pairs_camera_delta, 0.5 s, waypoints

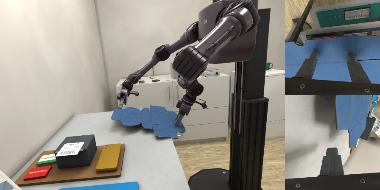R -147 82 1139, -16 69 -70, 9 -70 -71, 0. L 192 146 951, -37 87 34, -23 27 -94, 55. Base. Camera 1227, -10 -96 -26

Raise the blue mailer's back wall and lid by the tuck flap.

R: position x=+2 y=+10 z=+0 rotation rx=+0.2 ry=+0.5 rz=+0.2 grip=+1 | L: position x=+0 y=+0 z=+0 rotation rx=+0.0 ry=+0.0 rz=+0.0 grip=+1 | base forward=+0 left=+0 turn_left=+0.0
